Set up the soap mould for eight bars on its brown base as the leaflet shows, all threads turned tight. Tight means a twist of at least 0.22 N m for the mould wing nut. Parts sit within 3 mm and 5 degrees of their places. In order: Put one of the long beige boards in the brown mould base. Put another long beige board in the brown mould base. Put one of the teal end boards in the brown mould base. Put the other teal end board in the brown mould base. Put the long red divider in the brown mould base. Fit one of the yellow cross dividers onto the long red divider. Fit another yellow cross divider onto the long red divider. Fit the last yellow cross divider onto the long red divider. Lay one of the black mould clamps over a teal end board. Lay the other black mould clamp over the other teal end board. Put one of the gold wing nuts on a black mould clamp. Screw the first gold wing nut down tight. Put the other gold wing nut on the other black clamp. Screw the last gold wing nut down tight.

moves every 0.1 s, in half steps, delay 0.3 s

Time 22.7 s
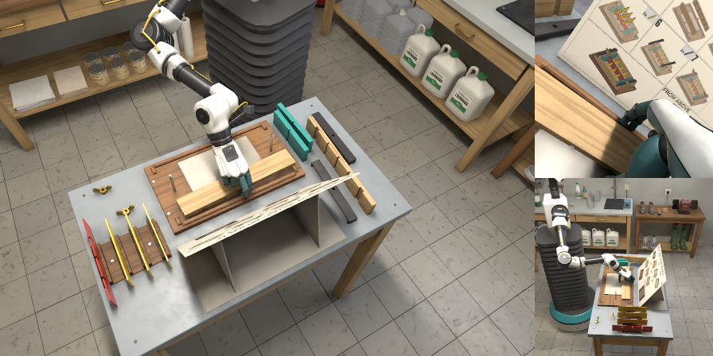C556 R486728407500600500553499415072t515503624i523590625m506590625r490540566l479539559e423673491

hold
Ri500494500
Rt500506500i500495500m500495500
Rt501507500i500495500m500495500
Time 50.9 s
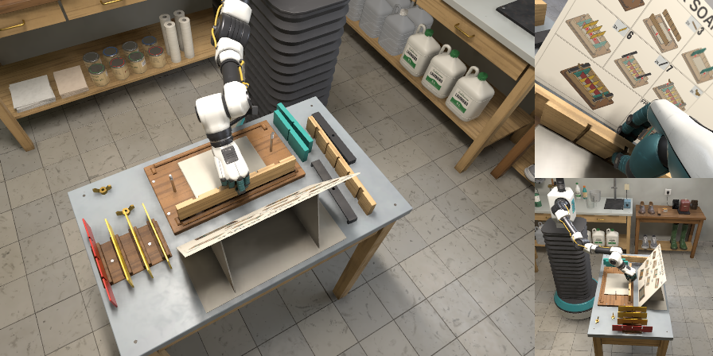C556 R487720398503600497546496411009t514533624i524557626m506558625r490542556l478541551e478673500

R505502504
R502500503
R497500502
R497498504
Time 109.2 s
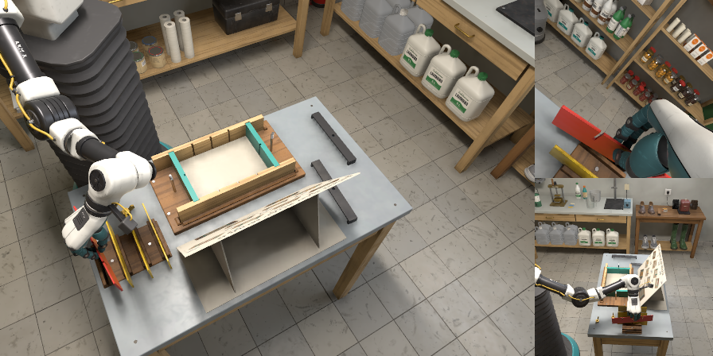C556 R409706344500600499421500439000t515538624i524552625m506552625r490540559l479540553e373675416

R562478569499458498500
R567484577500460500500r500501499l500501499
R570490582502460499500
R574492587502460499500
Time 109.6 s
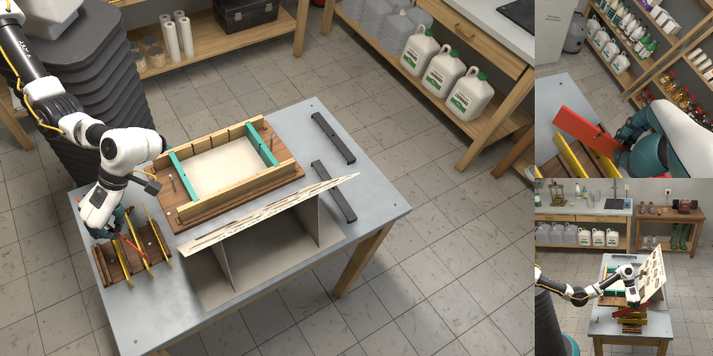C556 R420699353500600500442500419000t515538624i524552625m506552625r490541557l478541552e375679421

R572494588500460500500
R574494591500460500500
R574494591500458500500
R574494591500458500500
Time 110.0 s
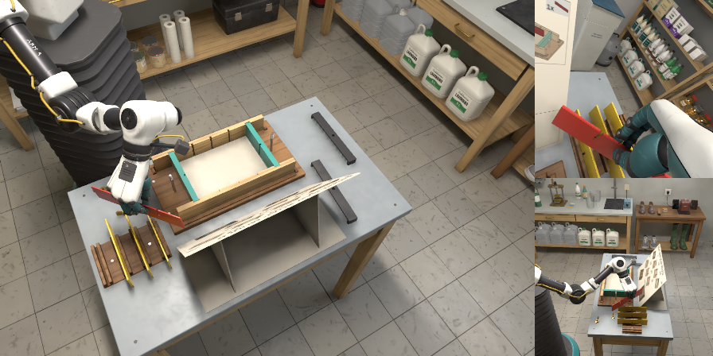C556 R434697369500600500467500406000t515538624i524552625m506552625r490542556l478542551e381684432

R573494589499460498500
R573494589501460497500
R575494588502460499500
R575494588500460500500
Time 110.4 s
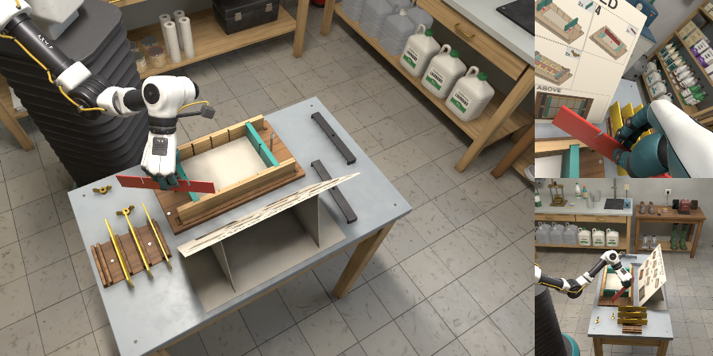C556 R449697387499600500495500400000t515538624i524552625m506552625r490542556l478542551e388686446

R573496589500460500500
R571498589499460498500
R562510577500466496500
R548530560498474492500
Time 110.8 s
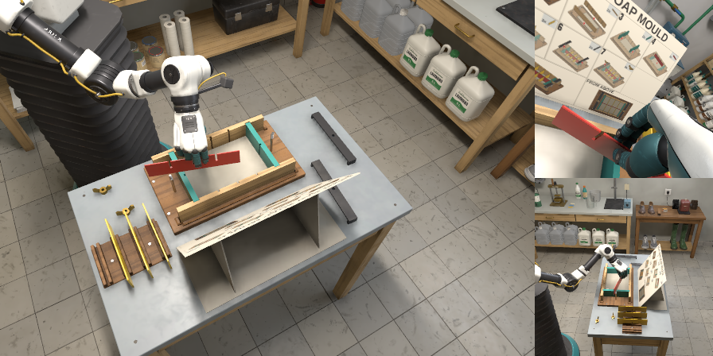C556 R465696404500600500523500403000t515538624i524552625m506552625r490542556l478542551e395684459

R529536539501482493500
R511520519500492496500
hold
hold
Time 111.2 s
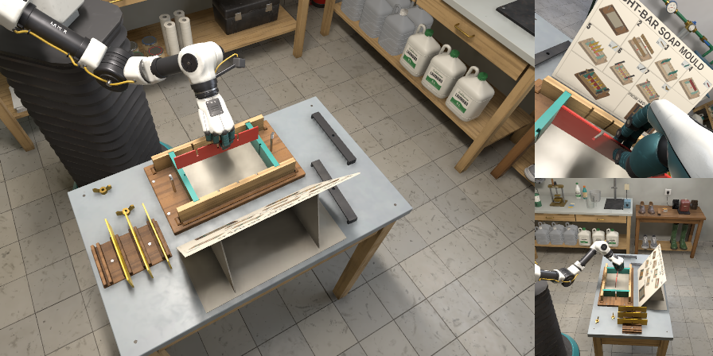C556 R478699420502600499546499411000t515538624i524552625m506552625r490542556l478542551e397683469

hold
R498504501497502499500
R498512501495502498500
R498514501
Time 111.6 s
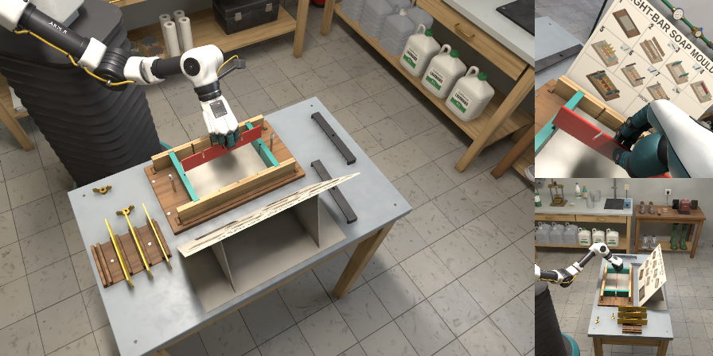C556 R479702422504600499549498413000t515538624i524552625m506552625r490542556l478542551e396684471

R500508500
R498504501
R497504502
R497504502
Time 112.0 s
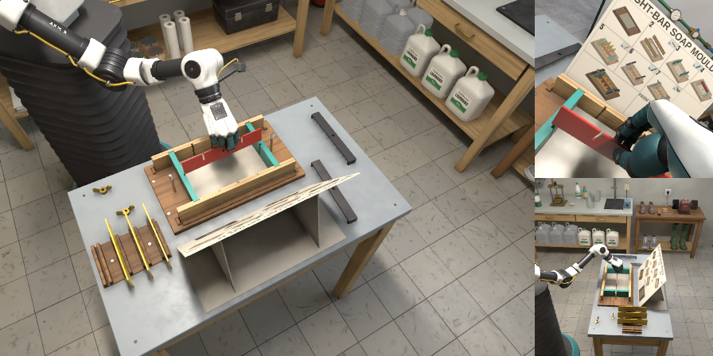C556 R479705421504600497548495412000t515538624i524552625m506552625r490542556l478542551e395685472

R496504500
R496504500
R494502501
R497502502499502503500
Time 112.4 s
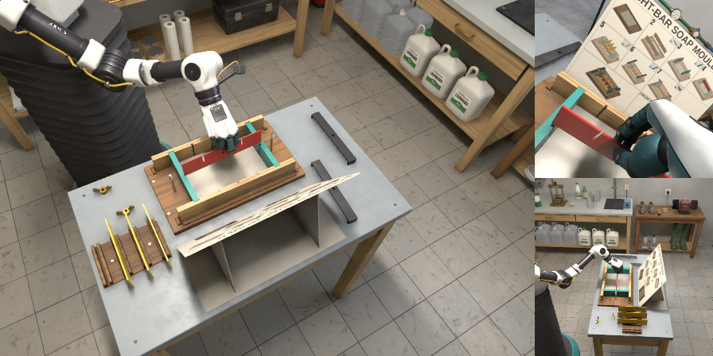C556 R479706421504600497548495412000t515538624i524552625m506552625r490542556l478542551e395686472

R498502501497502504500
R499504503496500505500
R499506503497500504500
R500506504497500504500
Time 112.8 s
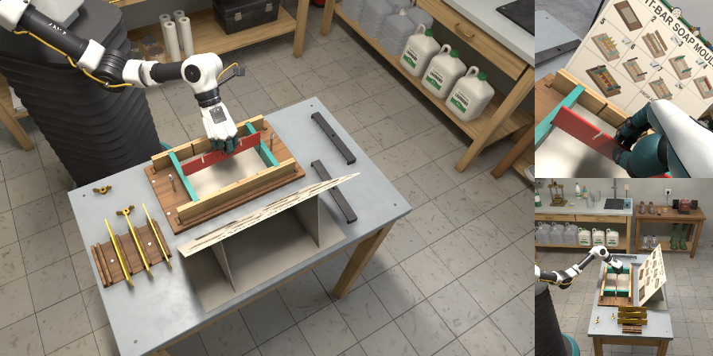C556 R479708421503600497548496412000t515538624i524552625m506552625r490542556l478542551e394686471

R500506504497500504500
R499504503
R499500503
hold
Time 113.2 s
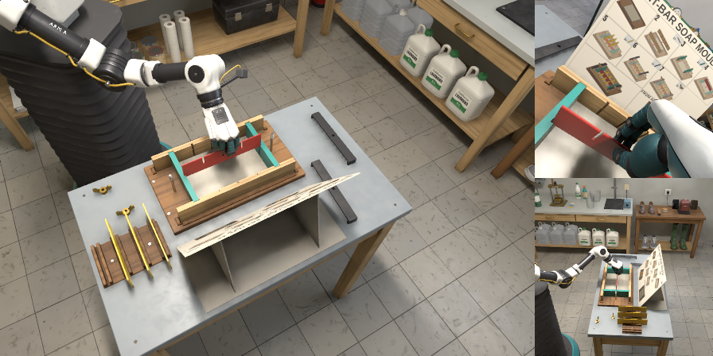C556 R479710421501600495548495412000t515538624i524552625m506552625r490542556l478542551e395686472

hold
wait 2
R499512503
R499526503
R499536503
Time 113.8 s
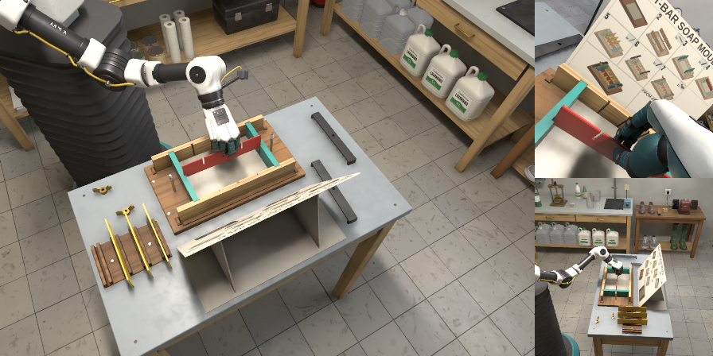C556 R479710421500600494548495412000t515538624i524552625m506552625r490542556l478542551e395686472

R499532503
R499528503
R498518501
R498508501
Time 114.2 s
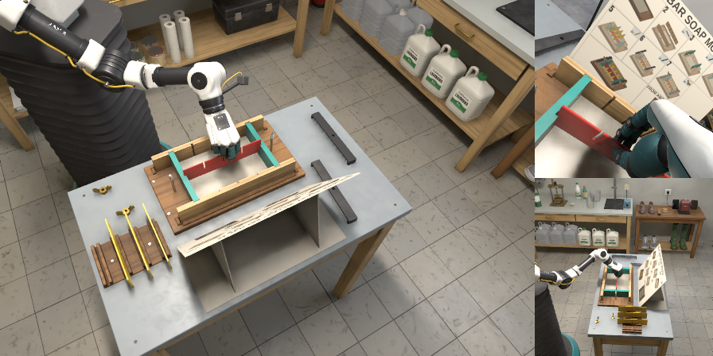C556 R479716421500600495548495412000t515538624i524552625m506552625r490542556l478542551e394687472

hold
hold
Rt501507498i499497499m500497498
Rt500499500i500499500m500499500
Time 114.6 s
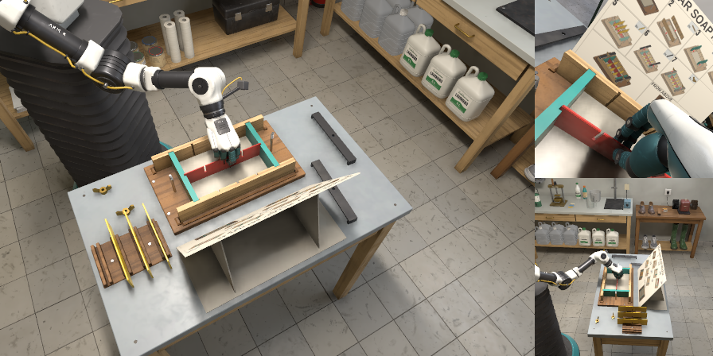C556 R480720421500600494548495412000t515538624i524552625m506552625r490542556l478542551e393687472

Rt500498500i500502500m500502500
Rt500496500i500504500m500504500
Rt500491500i501513500m500512500r500499502l500499501
Rt500491500i500512500m500511500r500497503l501498505
Rt500496500i500508500r500499506l500498503
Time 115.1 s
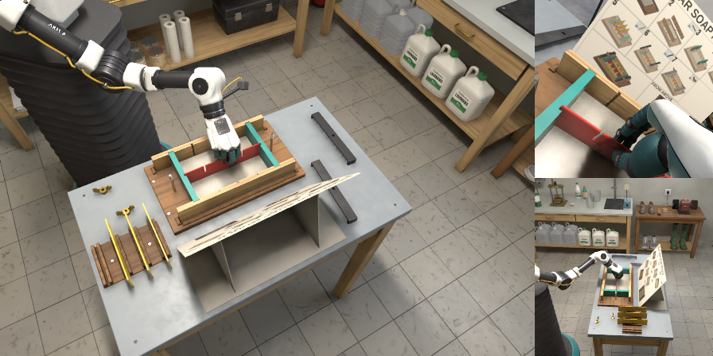C556 R479720421500600494548495412003t515535624i524553626m506553625r490542556l478542551e393687472

Rr500499504l501498506
Rr500500503
Rr500500502l501499504
R497476502503498501500r500500502
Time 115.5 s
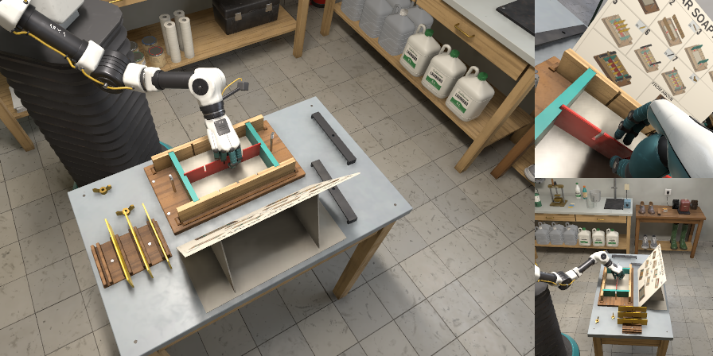C556 R479720421500600494548495412022t515528624i524564625m506564625r490540560l478540554e393688472

R491442496507494501500r500500502l500500502
R480426486509484500500r500500502
R467438477506472499500r500500502
R455460473504464500500
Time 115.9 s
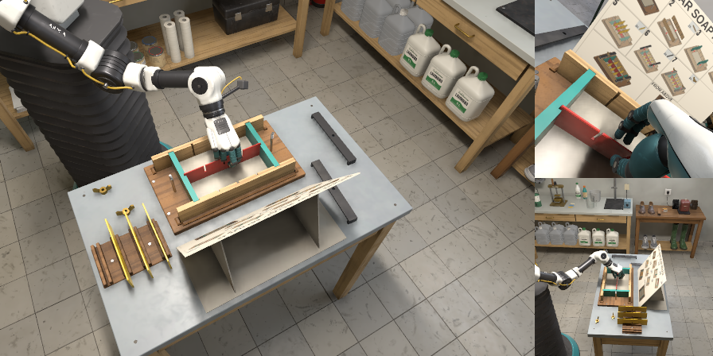C556 R479718421500600496549497413021t515529624i524564625m506565625r490540563l479539559e393687472

R450476468503460501500
R451486466500460500500
R450490464500460500500
R448492461500460500500
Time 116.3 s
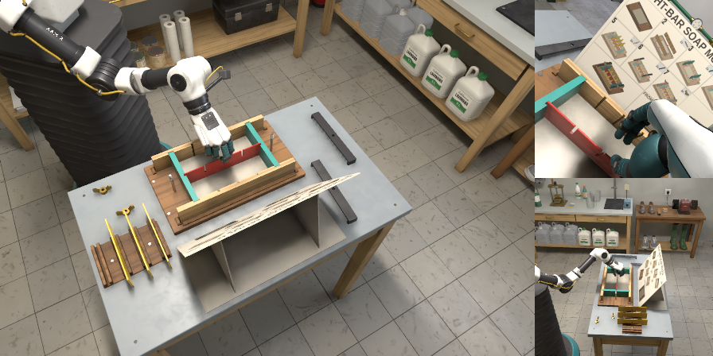C556 R472707416500600500565500424021t515529624i524564625m506565625r490540566l478539560e390690466

R443494456500460500500
R440498451500460500500
R437500446500460500500
R435502442500460500500
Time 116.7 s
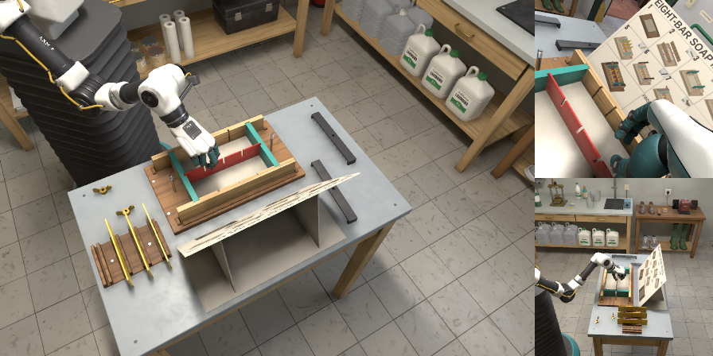C556 R462706408500600500584500446021t515529624i524564625m506565625r490540566l478539560e380695454

R433504439502460499500
R431506435502460499500
R429508432502460499500
R429508432502462499500
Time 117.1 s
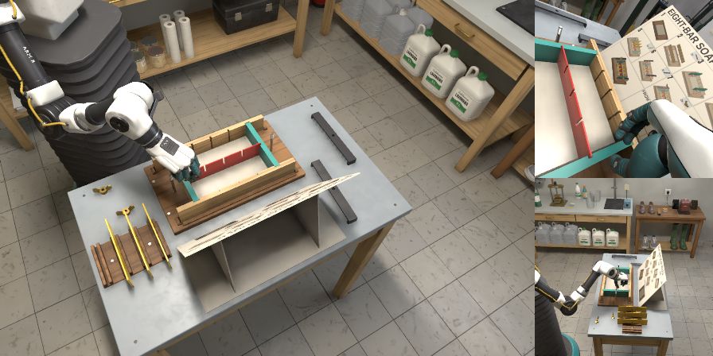C556 R449707397500600499596500471021t515529624i524564626m506565625r490540566l478539560e364695434

R429510432502462499500
R431510431500460500500
R431508431500460500500
R431508431502462499500
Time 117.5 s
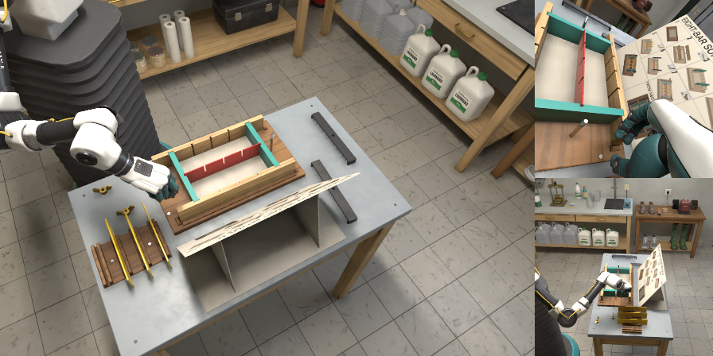C556 R435709383500600500600500499021t515529624i524564626m506565625r490540566l478539560e342684412

R429510432502462499500
R430510434500460500500
R433510434500462500500
R449508451500470500500
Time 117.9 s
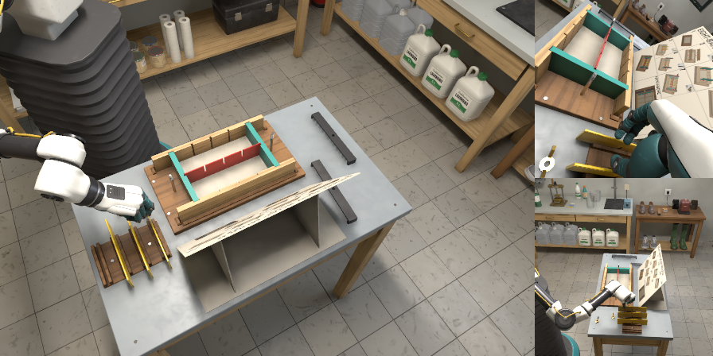C556 R421712368500600500596500527021t515529624i524564626m506565625r490540566l478539560e330667400

R474504478500484500500
hold
hold
hold
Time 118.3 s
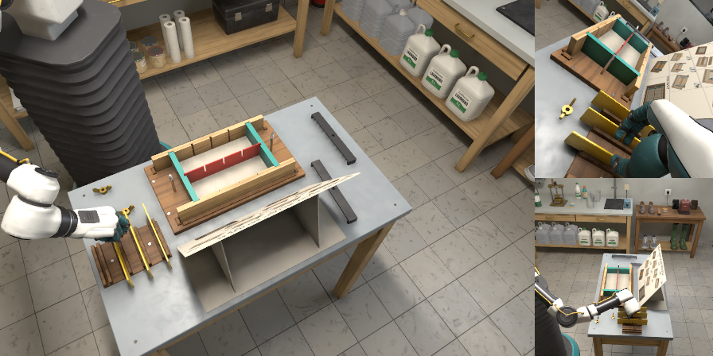C556 R410714356501600500587499549021t515529624i524564625m506565625r490540566l478539560e333662398

R499518503
R499540503
R500552504
R500544504
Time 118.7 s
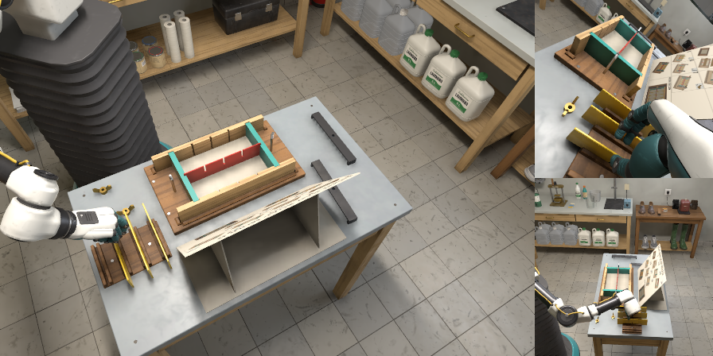C556 R410715356500600500587500549021t515529624i524564625m506565625r490540566l478539560e333662398

R500526504
hold
hold
hold
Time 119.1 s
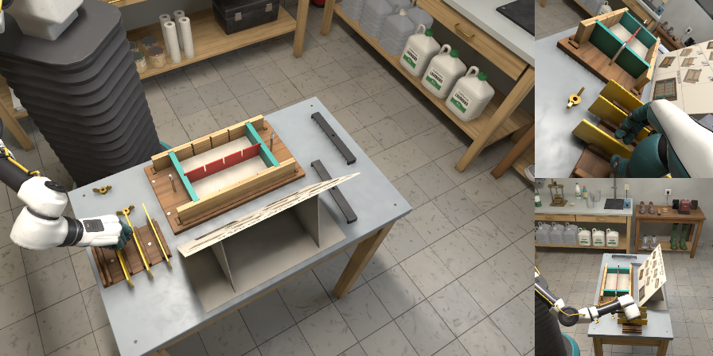C556 R410725356500600500587500549021t515529624i524564625m506565625r490540566l478539560e336667400

Rt500504500i500495500m500495500
hold
Ri500494500m500495500
Rt500503500i500494500m500495500
Rt500503500i500494500m500495500
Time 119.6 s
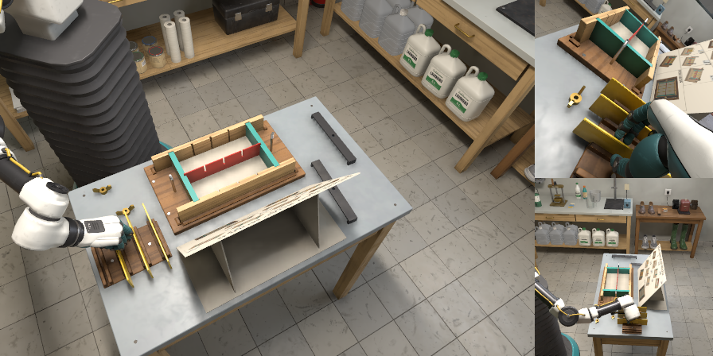C556 R410725357500600500587500549017t515530624i524562626m506563625r490540566l478539560e337668400

Rt500503500i500494500m500495500
Rt500504501i500494500m500495500
Rt500504500m500495500
Rt500502500i500498499
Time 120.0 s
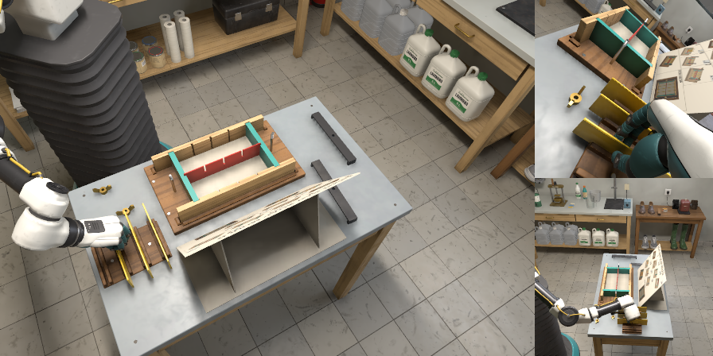C556 R410725356500600500587500549006t515534624i524555626m506556625r490540566l478539560e337668400

Rt500505498i499496498m500499499l500500499
Rt501511496i498494497m500497497r500500497l501500497
Rt502517494i498494498m500496497
R499482503t502516494r500500497
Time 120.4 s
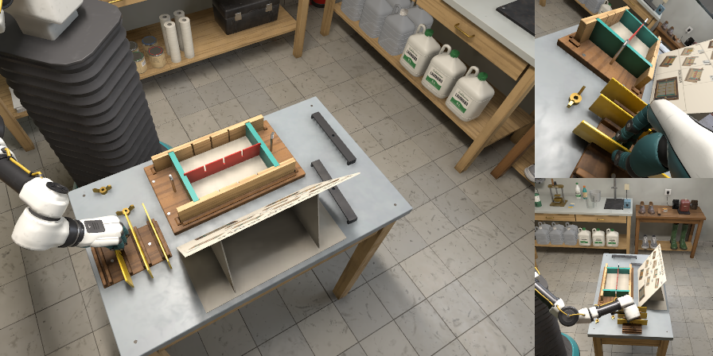C556 R410725357500600500587500549001t515535625i524551626m506552626r490540566l478539560e337668400

R499458503r500500497l501501497
R503436510i498494497
R512426521i498493497m499496498r500500497
R525426541t502513496m499494497r500500497l500500498
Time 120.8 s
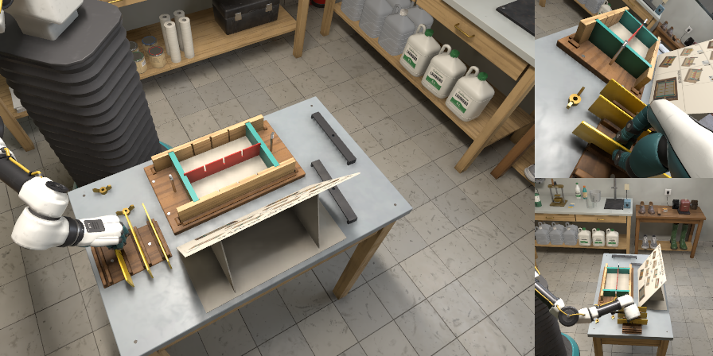C556 R410723356500600500587500549000t515537624i524551626m507552624r490540563l479539557e336668400

R541434560500502500500i499496498l500500498
R554444575500504500500
R563454584500504500500t504515495r500501498l500501498
R567462591
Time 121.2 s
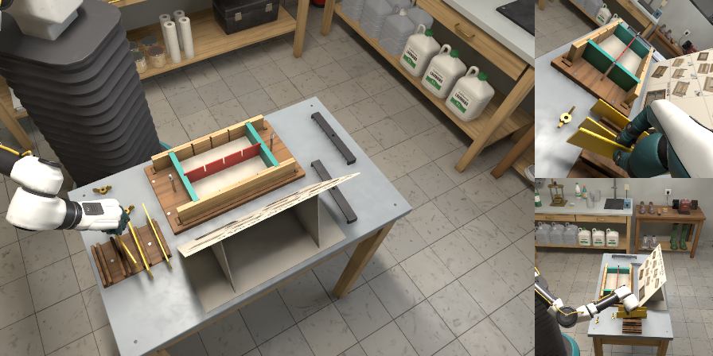C556 R413710362500600500587500549000t514536624i523548625m506552625r490540559l479540554e332662397

R569468590500502500500
R570474591i500498499r499501499l500501499
R572482590
R573492592
